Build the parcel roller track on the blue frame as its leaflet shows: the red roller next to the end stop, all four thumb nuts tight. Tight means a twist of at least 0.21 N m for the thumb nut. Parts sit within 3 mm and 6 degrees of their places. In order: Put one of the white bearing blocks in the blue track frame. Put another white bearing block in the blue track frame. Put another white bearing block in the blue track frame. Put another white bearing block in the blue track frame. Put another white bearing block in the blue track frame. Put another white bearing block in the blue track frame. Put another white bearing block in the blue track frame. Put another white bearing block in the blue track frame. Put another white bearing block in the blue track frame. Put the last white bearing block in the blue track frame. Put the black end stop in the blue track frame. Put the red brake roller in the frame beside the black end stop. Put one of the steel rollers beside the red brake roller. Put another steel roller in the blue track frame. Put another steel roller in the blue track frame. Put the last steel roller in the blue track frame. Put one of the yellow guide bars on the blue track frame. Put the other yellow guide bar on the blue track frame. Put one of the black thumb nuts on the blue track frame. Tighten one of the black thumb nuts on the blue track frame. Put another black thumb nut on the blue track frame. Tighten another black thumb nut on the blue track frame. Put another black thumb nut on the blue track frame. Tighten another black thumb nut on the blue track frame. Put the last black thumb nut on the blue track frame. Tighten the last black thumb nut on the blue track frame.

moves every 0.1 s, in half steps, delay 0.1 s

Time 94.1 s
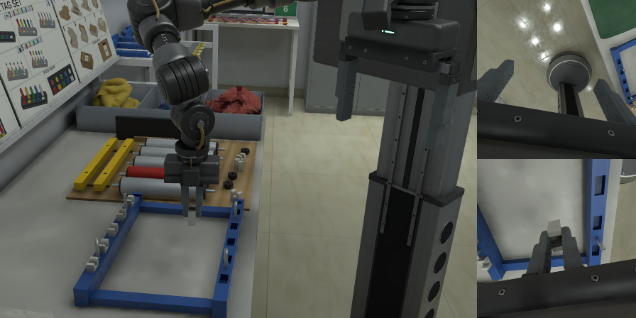C523 R480639503500600500600500500015e454545555 L543552402500600500432500573110e603470416

R565496404500510500500e554488395
R560498411498510500500e554498411
R549508432498508500500e547510435
R534522453498506500500
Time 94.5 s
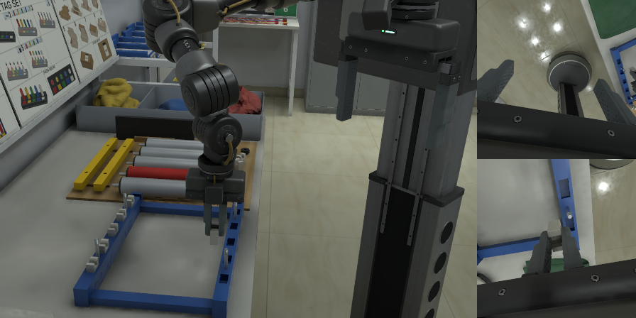C523 R494639484500600500600500492015e467544531 L543552402500600500432500573110e603470416

R518544473
R510560486
R503562495
R502552498
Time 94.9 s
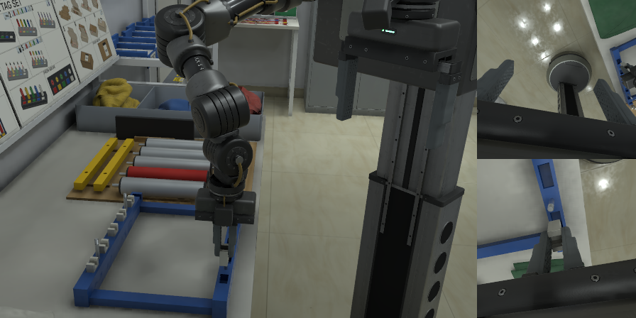C523 R497648480500600500600500491015e471549527 L543552402500600500432500573110e603470416

R500530500500500500500
R500512500
R500502500
hold
